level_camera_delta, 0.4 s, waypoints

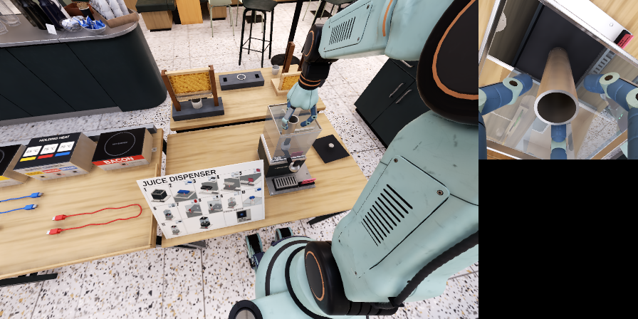R 198 434 424, -1 100 1, 21 1 -98, 60, tips 0 -38 146, 33 19 146, -33 20 146. Base. Camera 739, 0 86 51, 100 0 0

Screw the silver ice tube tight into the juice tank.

R498500499500424499500t500500500i500500500m500500500
